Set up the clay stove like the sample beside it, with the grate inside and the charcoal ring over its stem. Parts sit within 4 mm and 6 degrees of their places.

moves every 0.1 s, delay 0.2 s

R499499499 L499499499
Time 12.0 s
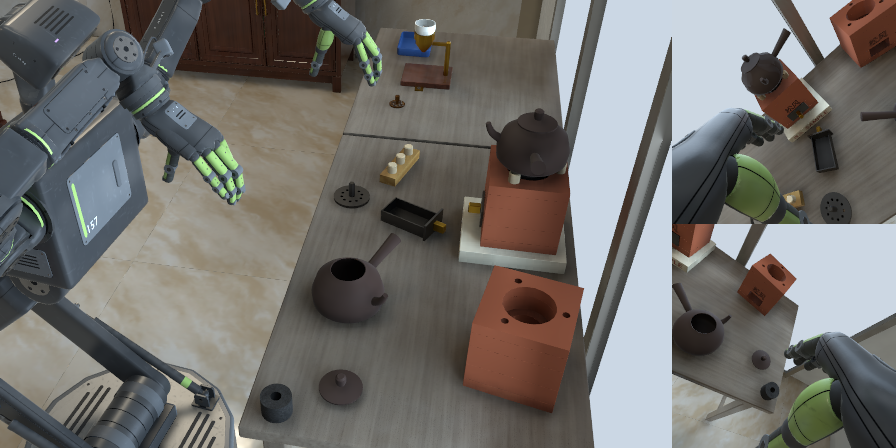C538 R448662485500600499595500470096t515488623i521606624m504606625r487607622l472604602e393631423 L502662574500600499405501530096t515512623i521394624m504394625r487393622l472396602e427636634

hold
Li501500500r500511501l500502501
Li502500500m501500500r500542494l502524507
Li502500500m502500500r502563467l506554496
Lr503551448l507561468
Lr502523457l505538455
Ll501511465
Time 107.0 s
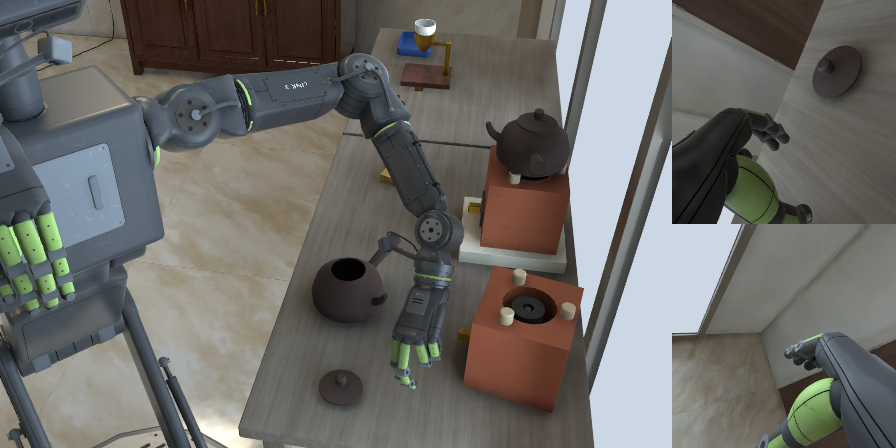C538 R423623393499600500557500418096t515488623i521606624m504606625r487607622l472604602e342591378 L535734454525595482560500580070t515496624i524411625m506411625r490460566l479461560e509651537

hold
hold
hold
hold
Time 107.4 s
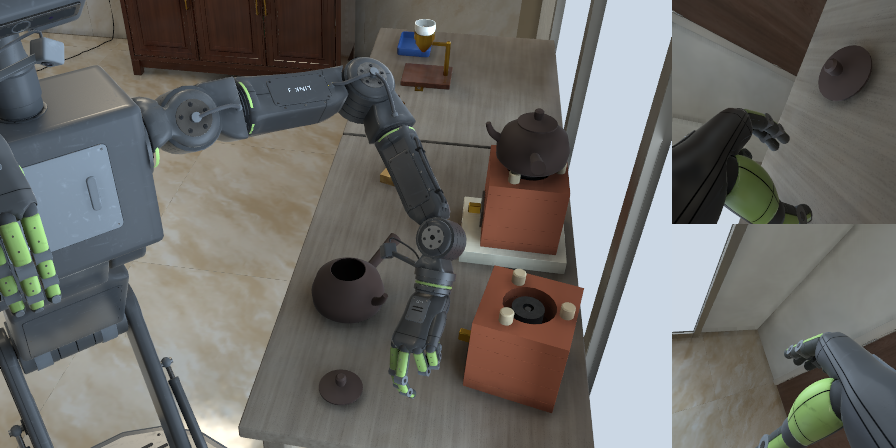C538 R423623393499600500556500417096t515488623i521606624m504606625r487607622l472604602e341591379 L535734453525595481561500579070t515496624i524411625m506411625r490460566l479461560e510651536

L496495507502504500500
L494492516503509501500
L492489524505513501500
L490487529506516501500
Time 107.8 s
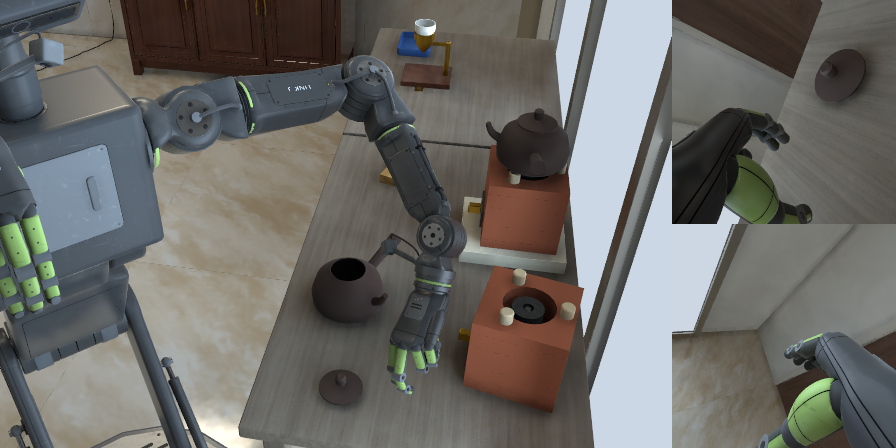C538 R423623392499600500556500417096t515488623i521606624m504606625r487607622l472604602e341591378 L533733456523596482566498575070t515496624i524411625m506411625r490460566l479461560e509649537

L489486530507517502500
L490486530508517502500
L491486530508517501500
L491486530507517501500
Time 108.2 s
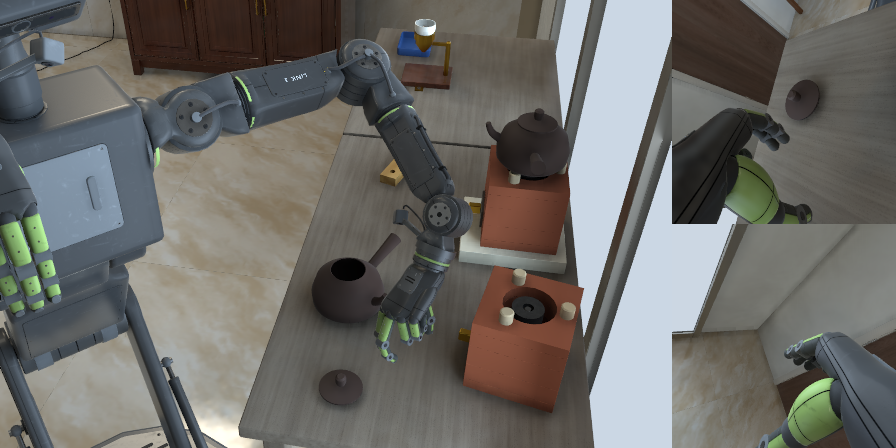C538 R423623393499600500556500417096t515488623i521606624m504606625r487607622l472604602e341591379 L529728469517598487582493557070t515496624i524411625m506411625r490460566l479461560e508643540

L492486530507518501500
L493485530507518501500
L494485529508517501500
L495486529508517500500
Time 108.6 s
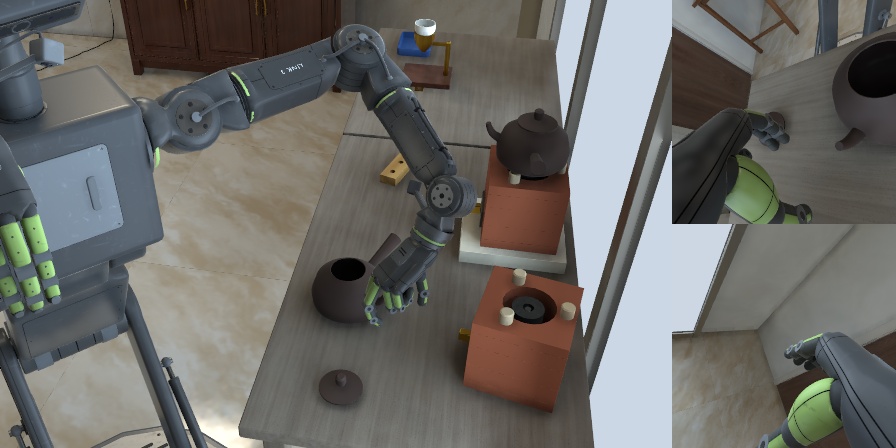C538 R423623392499600500556500417096t515488623i521606624m504606625r487607622l472604602e341591378 L526722482513599493594490532070t515496624i524411625m506411625r490460566l479461560e506638543

L496486528507517499500
L498486528507517499500
L499488528507517498500
L498491528507517497500
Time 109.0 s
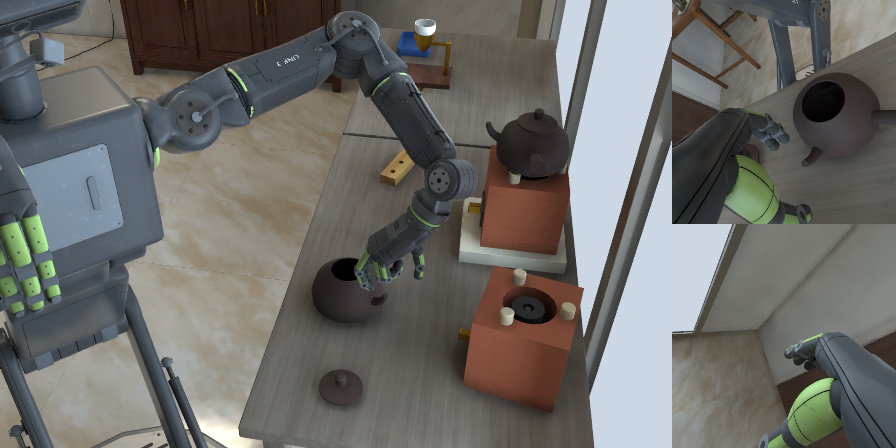C538 R423623392499600500556500417096t515488623i521606624m504606625r487607622l472604602e341591378 L525716495513599501599487505070t515496624i524411625m506411625r490460566l479461560e504633545

L496494528507518496500
L495496527506518496500
L494498527506517496500
L493500528506517496500
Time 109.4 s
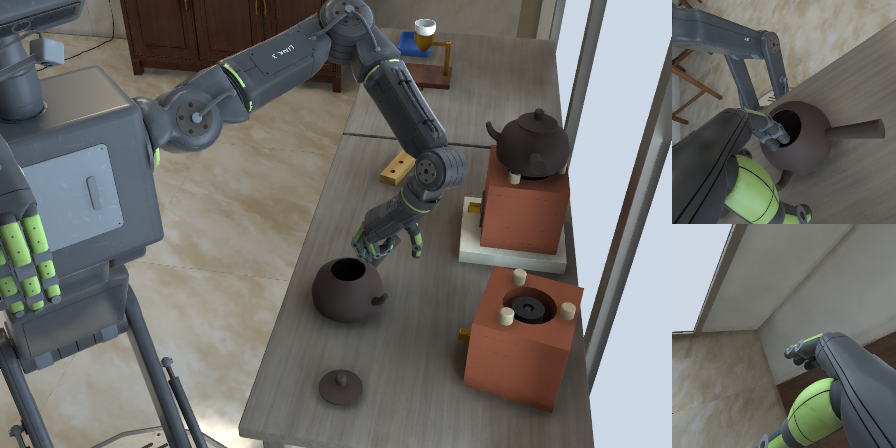C538 R423623393499600500556500417096t515488623i521606624m504606625r487607622l472604602e341591378 L524714507520598506596482477070t515496624i524411625m506411625r490460566l479461560e501626547

L492501529505517495500
L492502529505517495500
L491502528505517495500
L491503528505517495500
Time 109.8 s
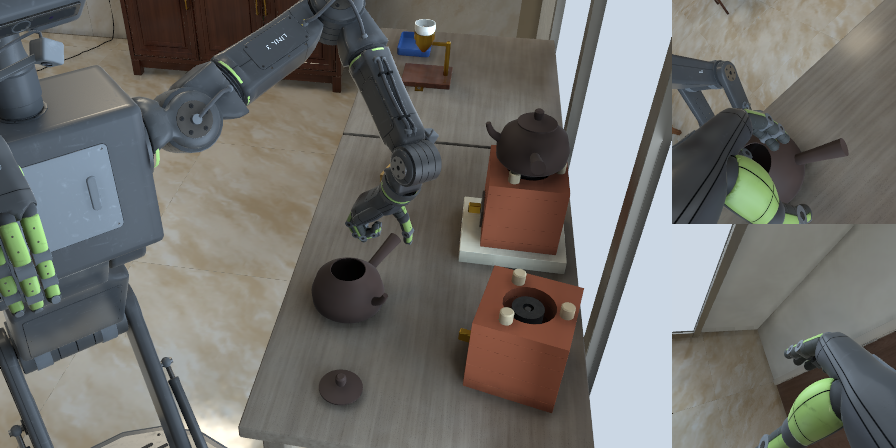C538 R423623393499600500556500417096t515488623i521606624m504606625r487607622l472604602e341591378 L522715520529595508585478452070t515496624i524411625m506411625r490460566l479461560e496618549

L491504526505515495500
L493505523504513496500
L497509516502509497500
L501512509501505499500
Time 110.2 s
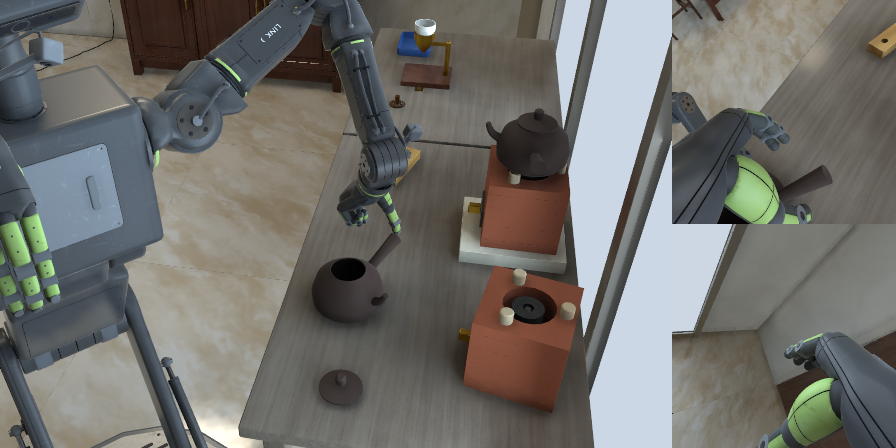C538 R423622393499600500556500417096t515488623i521606624m504606625r487607622l472604602e341591378 L519717531537593507570477432070t515496624i524411625m506411625r490460566l479461560e493611549

L501508504501502500500
hold
hold
hold
